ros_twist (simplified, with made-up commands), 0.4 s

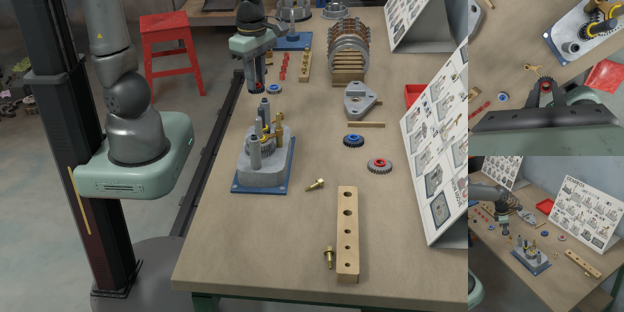R 358 11 120, 0 1 -100, -52 -85 -1, 23. Camera 550 -1071 638, -20 81 -55, 98 18 -9

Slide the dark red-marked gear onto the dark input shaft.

twist: {linear: {x: 0.048, y: -0.202, z: 0.086}, angular: {x: 0.00, y: 0.01, z: -0.28}}
gripper: {position: 0.000}
